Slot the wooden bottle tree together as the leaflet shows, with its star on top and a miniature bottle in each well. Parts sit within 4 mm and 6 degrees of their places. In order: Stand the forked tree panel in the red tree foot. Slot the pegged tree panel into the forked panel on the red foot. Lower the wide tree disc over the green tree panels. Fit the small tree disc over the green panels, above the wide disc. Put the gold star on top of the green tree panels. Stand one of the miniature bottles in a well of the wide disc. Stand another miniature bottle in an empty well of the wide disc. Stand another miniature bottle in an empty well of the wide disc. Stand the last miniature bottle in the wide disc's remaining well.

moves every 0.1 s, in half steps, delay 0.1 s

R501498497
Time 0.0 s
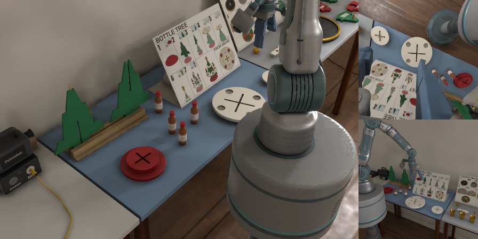C540 R571690577500600500443500418090e574562506

E510508
E535526
E564547
E583562
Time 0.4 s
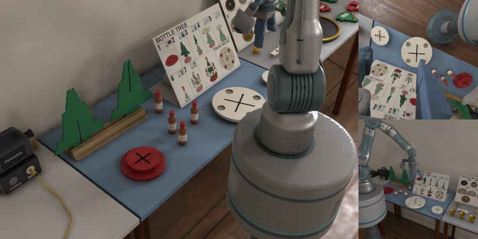C540 R571690577500600499443500418090e574562506

E581560
E558543
hold
hold
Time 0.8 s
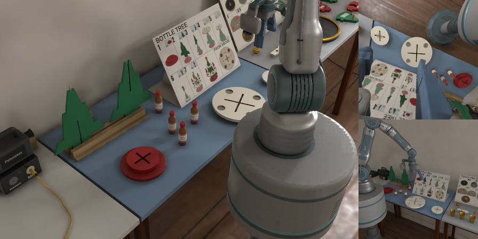C540 R571690577500600499443500418090e574562506

hold
hold
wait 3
B499494500
B498481500
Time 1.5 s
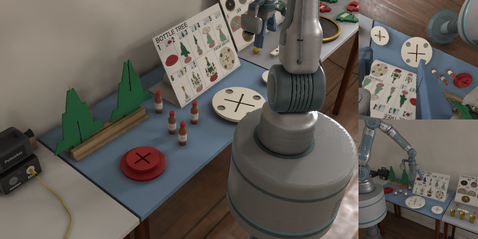C540 R571690577500600499443500418090e574562506

B496466500
B495453500
B494446500
B493445500
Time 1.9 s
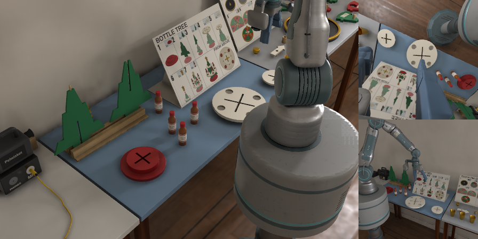C540 R581690589500600500443500418090e587562521

B494448500
B495456499
B496469499
B498485500
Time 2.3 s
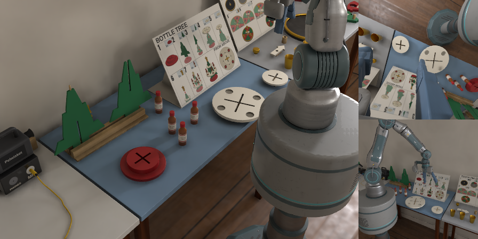C540 R595690604500600499443499418090e597562533

hold
hold
hold
hold
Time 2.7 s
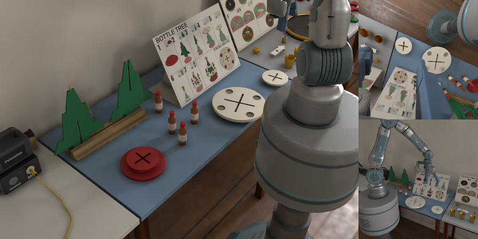C540 R596690606500600500443500418090e600562535

hold
hold
R499496496
hold
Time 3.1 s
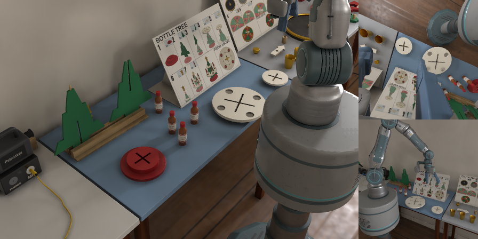C540 R597690607500600499443500418090e600562536

hold
R474500494497506502460
R442502489492514503460
R414506483487526502460
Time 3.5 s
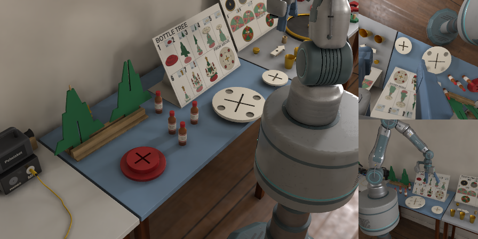C540 R595690606499600499442498419090e599562536

R396510476482536503460
R384512473477544507474
R378510472473546507500
R375510471472546505500
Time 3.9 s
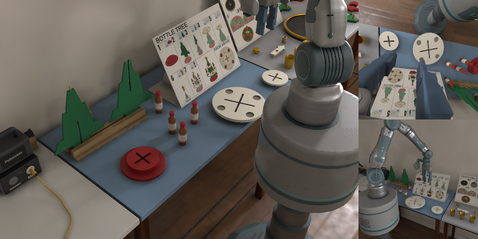C540 R573693602496599486423488437049e592565542

R375508468472546505500
R375508468469544505500
R375508468469542505500
R375508468468542505500
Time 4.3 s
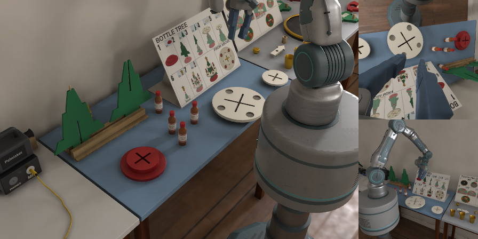C540 R546695596487594468408477470029e581571550

R376506467467540504500
R376506468468540505500
R376506468467540502500
R374506469466540501500
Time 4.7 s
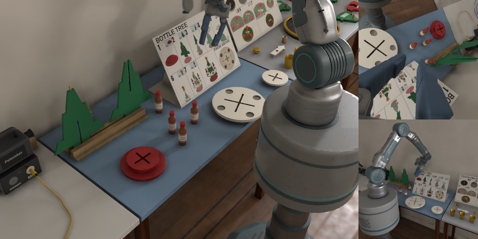C540 R519698589474584453404473505029e570579557

R375504473466540499500
R375500476464542498500
R374496481464544499500
R377496484467542498500
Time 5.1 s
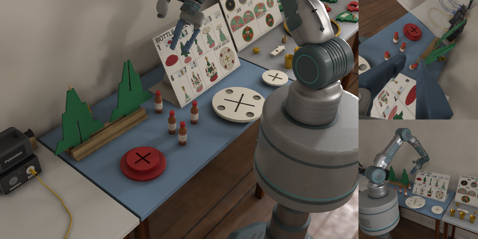C540 R488699583459570442411484543029e556592563

R384496484469538496500
R402502481477532498500
R422510478483522499500
R450512477490514500500
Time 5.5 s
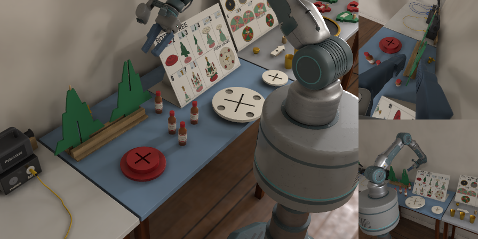C540 R465700579446560440425498566029e547599563

R472512482
R486506488
R493504493
hold
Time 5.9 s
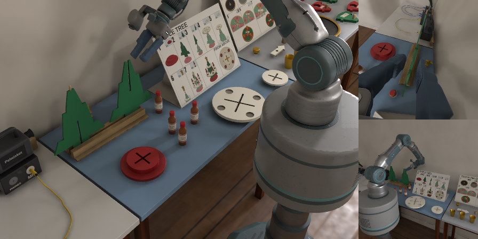C540 R459702576444558441428501569029e544601562

hold
hold
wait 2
R503496497
R503494494
